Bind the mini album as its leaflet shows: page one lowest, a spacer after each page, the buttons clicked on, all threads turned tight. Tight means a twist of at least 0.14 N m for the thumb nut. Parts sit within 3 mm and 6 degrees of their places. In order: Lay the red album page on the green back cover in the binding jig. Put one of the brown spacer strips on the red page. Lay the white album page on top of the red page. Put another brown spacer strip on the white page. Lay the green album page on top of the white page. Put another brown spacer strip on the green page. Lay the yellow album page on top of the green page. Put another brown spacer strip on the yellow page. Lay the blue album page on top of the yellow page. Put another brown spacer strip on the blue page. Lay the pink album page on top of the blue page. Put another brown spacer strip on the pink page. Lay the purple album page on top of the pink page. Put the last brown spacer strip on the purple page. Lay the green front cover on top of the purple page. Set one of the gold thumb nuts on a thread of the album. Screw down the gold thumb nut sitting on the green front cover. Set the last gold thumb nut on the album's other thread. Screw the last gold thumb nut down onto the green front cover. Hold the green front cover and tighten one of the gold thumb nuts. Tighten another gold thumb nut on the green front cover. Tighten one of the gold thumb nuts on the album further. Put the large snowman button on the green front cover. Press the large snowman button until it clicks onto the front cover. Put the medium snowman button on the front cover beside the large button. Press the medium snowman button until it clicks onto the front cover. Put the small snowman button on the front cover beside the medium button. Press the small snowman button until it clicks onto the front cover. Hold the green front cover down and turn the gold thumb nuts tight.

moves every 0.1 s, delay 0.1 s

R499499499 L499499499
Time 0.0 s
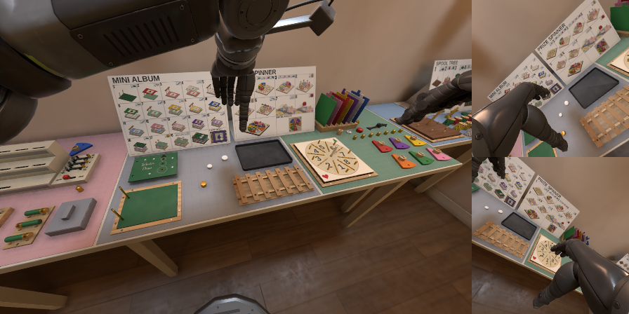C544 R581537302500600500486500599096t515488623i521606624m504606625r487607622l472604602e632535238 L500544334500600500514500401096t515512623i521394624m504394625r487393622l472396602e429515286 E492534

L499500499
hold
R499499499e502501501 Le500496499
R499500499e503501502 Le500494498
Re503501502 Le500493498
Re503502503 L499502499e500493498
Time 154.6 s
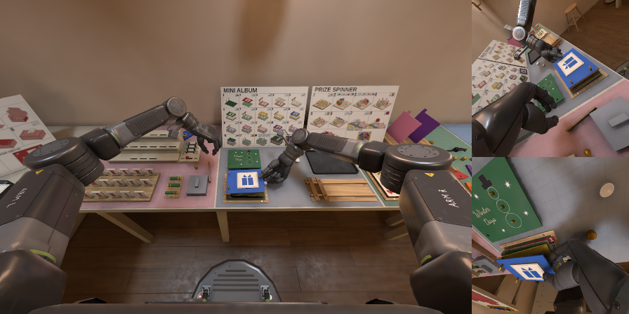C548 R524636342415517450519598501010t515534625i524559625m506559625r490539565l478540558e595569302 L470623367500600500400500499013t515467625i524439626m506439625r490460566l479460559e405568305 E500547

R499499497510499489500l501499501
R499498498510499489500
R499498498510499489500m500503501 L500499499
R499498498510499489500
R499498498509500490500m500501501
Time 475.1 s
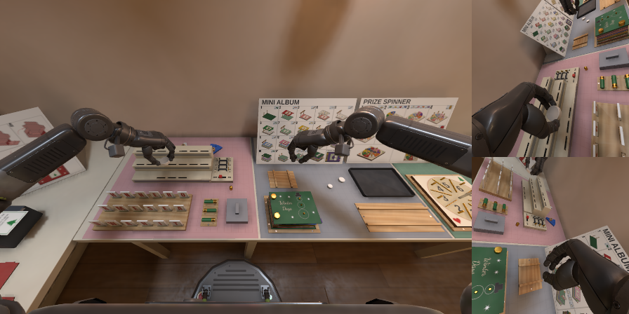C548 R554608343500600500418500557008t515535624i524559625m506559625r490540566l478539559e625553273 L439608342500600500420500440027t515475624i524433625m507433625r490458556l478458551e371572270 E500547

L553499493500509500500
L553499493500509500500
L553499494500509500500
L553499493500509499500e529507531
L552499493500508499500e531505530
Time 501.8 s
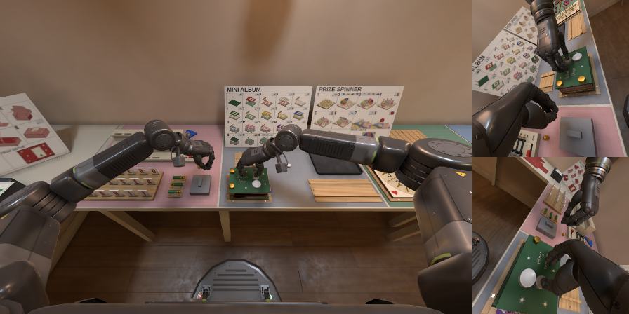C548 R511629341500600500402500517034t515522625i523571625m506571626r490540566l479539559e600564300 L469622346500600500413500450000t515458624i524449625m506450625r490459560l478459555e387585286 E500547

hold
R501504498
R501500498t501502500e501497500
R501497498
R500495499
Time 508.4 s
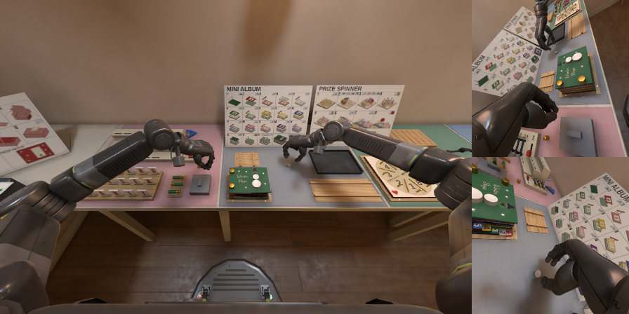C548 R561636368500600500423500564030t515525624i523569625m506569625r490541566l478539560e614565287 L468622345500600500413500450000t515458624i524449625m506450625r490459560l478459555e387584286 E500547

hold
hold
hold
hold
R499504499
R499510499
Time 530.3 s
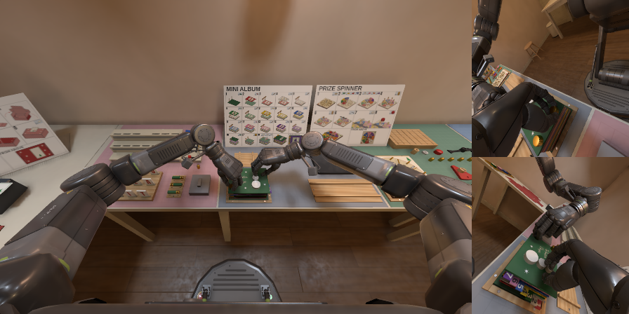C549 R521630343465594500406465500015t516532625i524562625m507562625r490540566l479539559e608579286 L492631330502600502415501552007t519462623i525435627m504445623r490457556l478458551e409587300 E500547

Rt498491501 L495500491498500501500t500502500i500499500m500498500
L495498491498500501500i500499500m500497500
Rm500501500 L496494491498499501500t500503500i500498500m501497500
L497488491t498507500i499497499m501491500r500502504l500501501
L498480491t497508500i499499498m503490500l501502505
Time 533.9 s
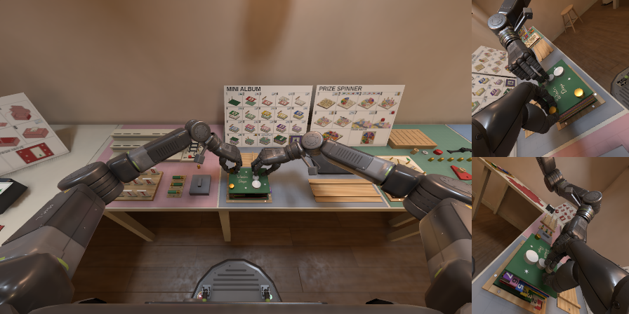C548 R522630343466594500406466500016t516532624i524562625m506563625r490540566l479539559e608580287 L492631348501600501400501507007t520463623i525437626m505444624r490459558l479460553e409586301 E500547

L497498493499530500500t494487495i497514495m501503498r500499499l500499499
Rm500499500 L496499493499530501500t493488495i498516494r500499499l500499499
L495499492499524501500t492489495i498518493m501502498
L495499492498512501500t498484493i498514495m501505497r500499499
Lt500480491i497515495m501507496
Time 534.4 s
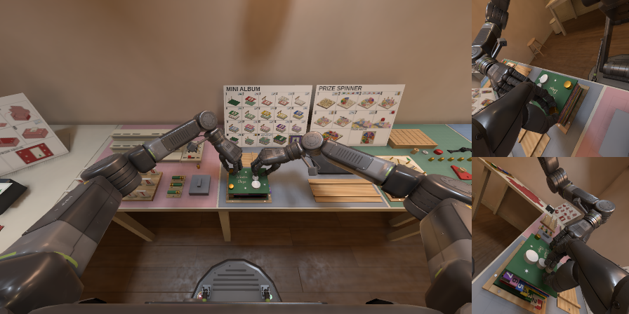C549 R521630342465594500406465500016t516532624i524562625m506563625r490540566l479539559e608580286 L492631348502600501415501552008t517463623i525438625m505443624r490458556l478459551e420583306 E500547

Rt498494501m500498500 L494499493t501475489i496516495m501510495
Rt498494502 Lt501474488i496517494m501511494
Lt500486495i498509497m501506497
L494499493499500502500t500501500i501501500m500501500
Rm500498500 Lt500502500i501500500m500499500
Rt498493501 L495500493499499501500t500502500i500499500m500499500
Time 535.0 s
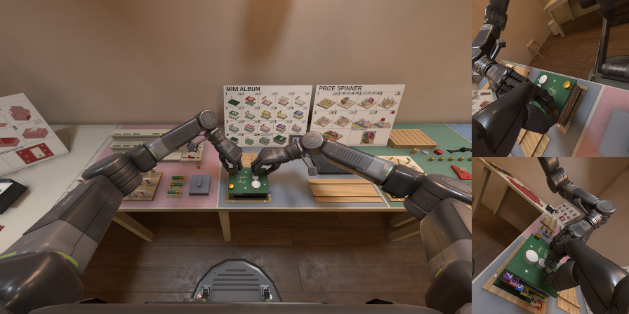C548 R521630343465594500406465500015t515532625i524562625m506562625r490540566l479539559e608579287 L492631347501600501415501552012t518464623i525437626m504439626r490458556l478459551e420583306 E500547

L496500496499488501500t500502500i500497500m501501499e489500496
L498501500499470501500t500503500i500496499m500501498e476503490
L499502501499457501500t499506500i500496499m501498498r500500503l500500502
L500501501500453501500t498506501i499498500m501498498r500501504l500501503
Rm500501500 L501500501500453500500t498505501i499499500m502498499r500502507l501502506
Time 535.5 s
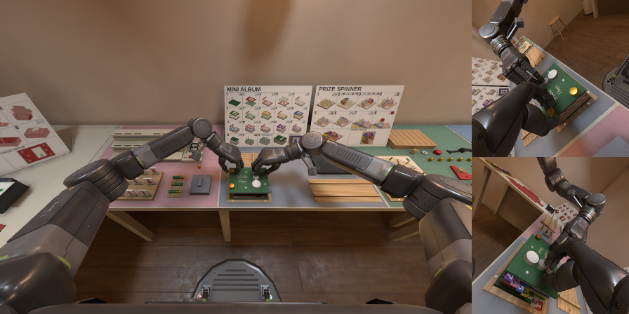C548 R522630343466594500406466500016t514531625i524562625m506561625r490540566l479539559e608580288 L492631348500600500400500499022t517470623i525432625m505434625r490458558l478459553e409585302 E500547

L502500501500454500500t498503501m502498500e485512486
Rt500494500 L502499501500463499500t499502500m501499501r500500504l500500503
Rm500501500 L501498500501480499500r500500502l500500502
Rt500494501 Lr500500502l500500502
hold
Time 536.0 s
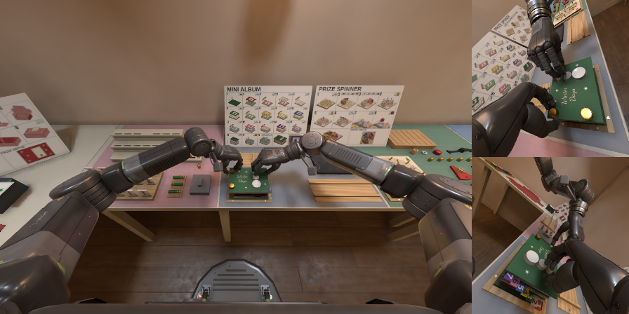C548 R522630343466594500406466500016t514531624i524562625m506562625r490540566l479539559e608580288 L493631348501600501414501450026t515473624i524433625m506432625r490459564l478460558e405589298 E500547

Rt501495501 Lr500500502
Rt501495501 Lt500496500i500505500m500505500
Lt500491500i500510500m500510500
L500499499t500492498i499504499m500504498r500500499
Rt501495502 Lt499501500i500501500m500501500r500501500
Rm500501501 Lt500501500i499501500m500501500
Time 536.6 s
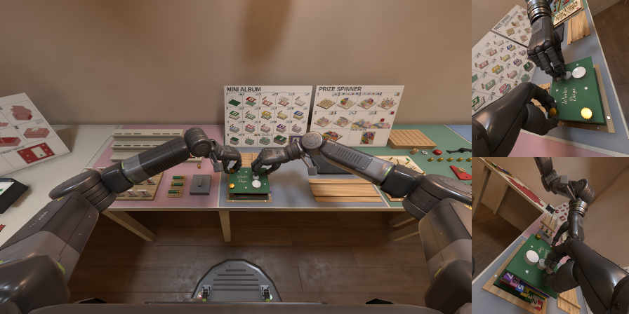C548 R522630343466594500406466500016t515531624i524562625m506562625r490540566l479539559e608580288 L493631348500600501413501450014t515468624i524438625m506439624r490459566l478460559e405589297 E500547

Lt502483495i499511497m499509497r500500499l500500499
Lt504467485i497519493m499517492r500500497l500500497
Lt504464483i497519492m499517492l501500497
Rm500500499 L499499499500506500500t504465482i496519492r500500497
L499499498500517500500t505466483r500500497l501499498
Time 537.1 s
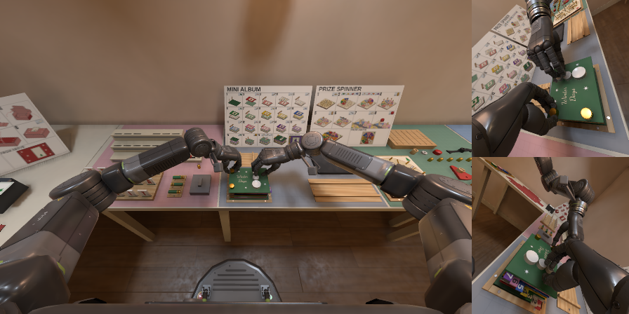C548 R522630344466594500406466500016t515531625i524562625m506563626r490540566l479539559e608580288 L493631348500600501413501451009t515465623i524440625m506443624r490460563l479460556e405589298 E500547

L499499497500525500500t504472487i497516493m499512494r500500497l501499498
L499499496500528500500t502478491i498515494m500509496r500500497l500500498
Rt500494501 L498499496499529500500t501477491i498517494r500500497l500500498
L498499496499530500500t500476490m501509495l500500498
L497499494499529500500t498474489i497521492m500512495r500499498l500499498
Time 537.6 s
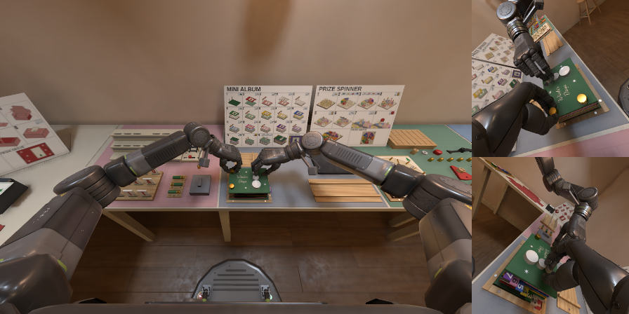C548 R522630343466594500406466500016t516532625i524562625m506563625r490540566l479539559e608580287 L492631348501600500400501496008t520464623i524437626m505443624r490460559l479460553e409587301 E500547

L497499493500530500500t496477490m500511495l500499498
Rt499493501 L496499493500530501500t494479491i497521492m501510495r500499498
L495499494499530501500t494482492i497517494m501508496r499499499l500499499
Rm500500501 L495499493498524501500t497482493i497515495r499499499
Rt498492501 L495499492498513501500t498484494i496514496m501507497r499498499
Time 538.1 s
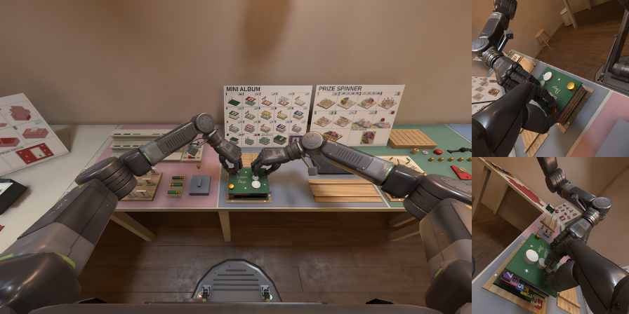C548 R521630343465594500406465500015t516533624i524562625m506563625r490540566l479539559e608580286 L492631348502600501412501547006t519462623i526438626m505445624r490459557l478458551e420584305 E500547

Rm500499501 L494499492499505501500t498486495i496513496m501506497
Lt497486495m501505498
Lt497489496i497512496m501504498
Rt498493501m500501501 Lt498494498i499507498m501502499
Lt500499500i500501500m501500500
Rt497494501 Lt500501500i500499500m500499500
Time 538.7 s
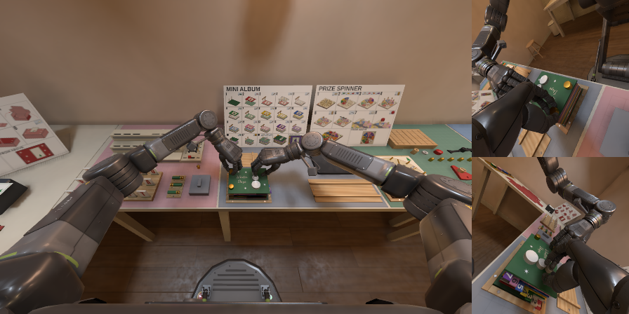C549 R521630342465594500406465500016t516531624i524562625m506561625r490540566l479539559e608580286 L492631348502600501415501552007t520463623i525437627m504445624r490457556l478458551e420584306 E500547

Lt500501500i500499500m500498500
Rm500502501 Lt500502500i500499500m500498500
Lt500503500i500498500m501497500
Lt498508500i499494499m501490500r500501502l500501501
Lt497508500i499496498m503488500r500502506l501502505
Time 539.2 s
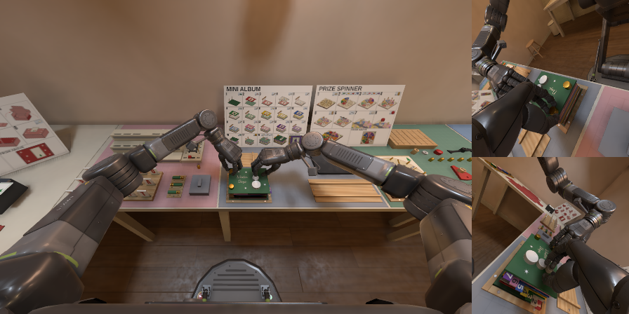C548 R521630343465594500406465500016t516531624i524562625m506561625r490540566l479539559e608580286 L492631348502600501415501552012t520465624i525434627m503442625r490457556l478458551e420584306 E500547

Lt497506501i499499499m503487501r500500505l500502504
Rm500502501 Lt497503501m503493500r500501503l501502506
Rt499495502 Lt498502501m502499500r500500502
Rt500496502 L500501501m501503500r500500502l501501504
L500500501500499500500m500504500r500500502l500500502
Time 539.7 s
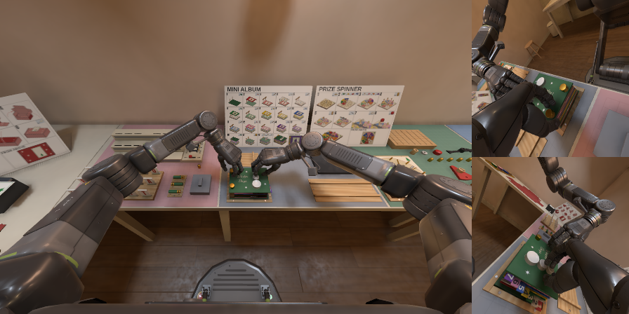C548 R522630343466594500406466500017t513531624i524562625m506563626r490540566l479539559e609580288 L491631347501600500415501553029t516474625i524431626m506428625r490459562l479461557e421584307 E500547

Rm500499499 L500499500500498500500i500501500r500500502
Rt500495501 L499497499r500500502
L499494499500499500500r500500502
R499498499t500494501 L499488499500499500500
R499487499e503491501 L499482499500499500500r500501501
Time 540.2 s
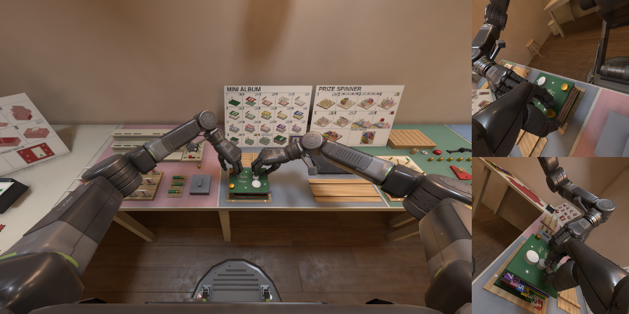C548 R522630343466594500406466500016t514532625i524562625m506563625r490540566l479539559e608580288 L491630347501600500414501551028t515474625i524432626m507432625r490459565l478461559e420583307 E500547

R500481499 L499482499
R500486498t500502499 L499489499
Rt501504499
R499499499
hold
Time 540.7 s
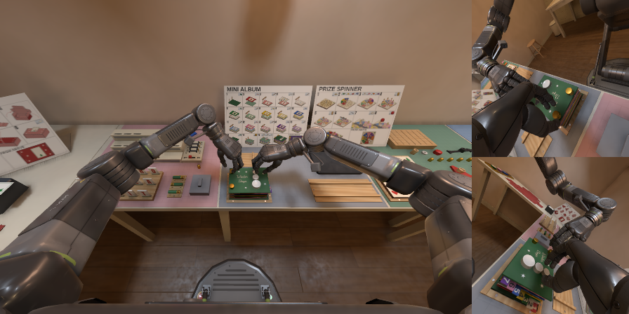C548 R522625343466594500406466500018t515530625i524562625m506563625r490540566l479539559e610576288 L491624347501600500414501550028t515474625i524432626m507432625r490460566l478461559e419582307 E500547

hold
hold
R498499499
hold
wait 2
R507482494500503498500t500495499i500506500m500505500 L495484496500495500500t500504499i500496499m500496500
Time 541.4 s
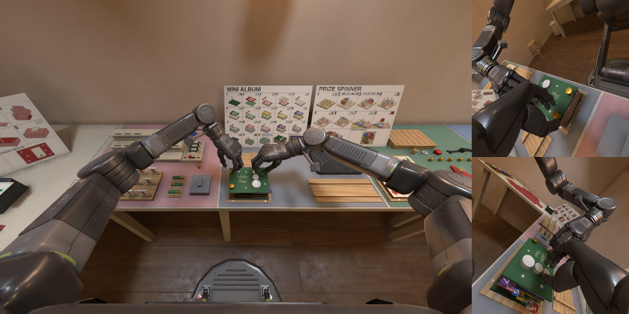C548 R522625343466594500406466500017t515530625i524562625m506563625r490540566l479539559e609577288 L491624347501600500414501550028t515474625i524432626m507432625r490460566l478461559e419582307 E500547

R516466489499507496500t500490499i500511500m500511500 L489470491500490500500t500510499i500490499m500490500
R526466483498512493500t500485500i500516500m500516500 L480470484500482500500t500515500i500485500m500486500e461491488
R533476478497516491500t500483500i500517500m500517500 L472479479500476500500t500513500i500487500m500488500
R537479477497518490500 L468484478500473500500
R537481477497518490500t500493500 L469485478500472500500
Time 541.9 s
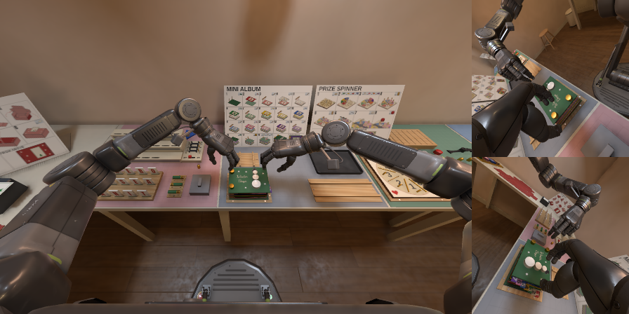C548 R533613337475597502405475517047t515516624i524578625m506578625r490540566l479539560e620566278 L483613341500600500404500527054t515488624i524418625m507419625r490460566l478461559e403578301 E500547

R538482478497518490500e521477462 L469486478499472500500
R538482478496518490500e517480463 L470487478499472500500
R538481478496518490500 L470487478500472500500
R535483479496516490500 L470486477500472500500
R522490487498510494500 L470486477499472500500
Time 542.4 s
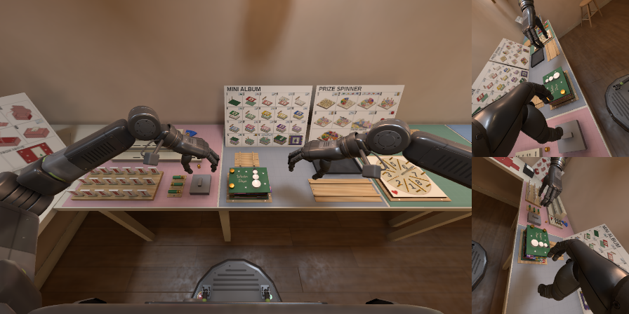C548 R557602324496600501415496553060t515509624i524584625m506584625r490540566l479539560e633554253 L465605329500600501405500469060t515491624i524416625m507416625r490460566l478461559e376573280 E500547

R507496495 L472487480499475500500
L483492488499485500500
L494497497
L499500501500499500500
hold
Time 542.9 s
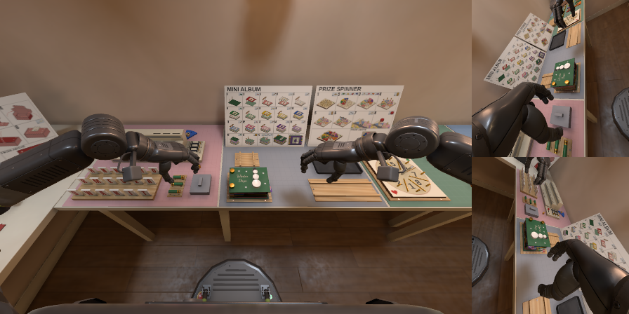C548 R561601322500600501418499557060t515509624i524584625m506584625r490540566l479539560e633553252 L456601322500600500418500443060t515491624i524416625m507416625r490460566l478461559e370568270 E500547

hold
hold
hold
hold
hold
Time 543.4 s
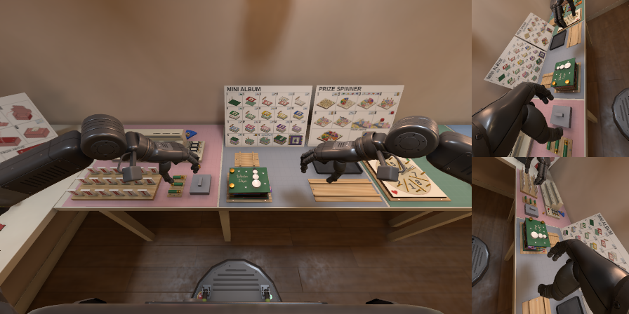C548 R561601322500600500418500557060t515509624i524584625m506584625r490540566l479539560e633553252 L456601322500600501418501443060t515491624i524416625m507416625r490460566l478461559e370568270 E500547

hold
hold
hold
hold
hold
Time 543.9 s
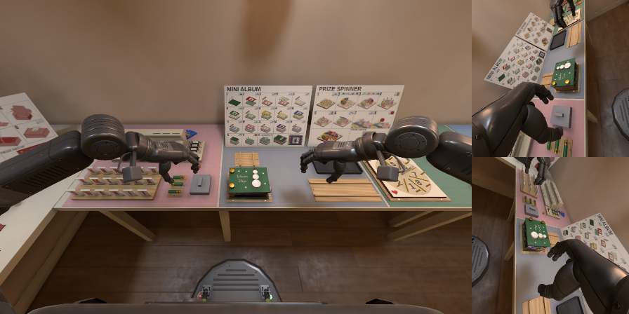C548 R561601322500600500418500557060t515509624i524584625m506584625r490540566l479539560e633553252 L456601322500600501418501443060t515491624i524416625m507416625r490460566l478461559e370568270 E500547

done
